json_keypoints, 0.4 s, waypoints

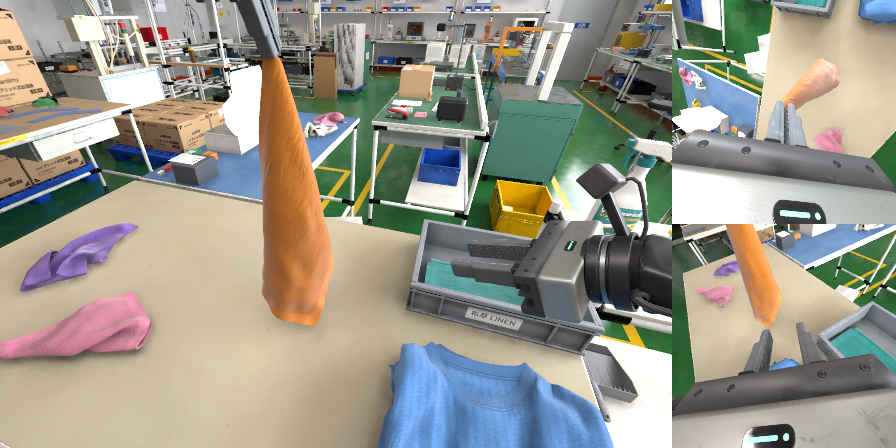R 460 -27 286, 40 80 -45, 91 -40 9, 34. L 496 253 511, 48 0 -88, -88 -1 -48, 3. Base. Head 20 34. Camera 123 30 541, 77 28 -57, 34 -94 0
{"right": {"points": [412.1, -123.1, 340.0, 434.7, -16.3, 283.3, 484.3, -38.1, 288.1]}, "left": {"points": [437.9, 252.5, 615.8, 485.5, 252.5, 505.1, 505.7, 252.7, 516.2]}, "base": [0.0, 0.0, 0.000], "head": [0.351, 0.601]}

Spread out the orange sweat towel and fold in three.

{"right": {"points": [412.3, -122.9, 339.8, 435.0, -16.0, 283.1, 484.5, -37.8, 287.9]}, "left": {"points": [437.8, 252.5, 616.0, 486.8, 252.5, 506.0, 504.3, 252.6, 515.6]}, "base": [0.1, 0.0, 0.000]}
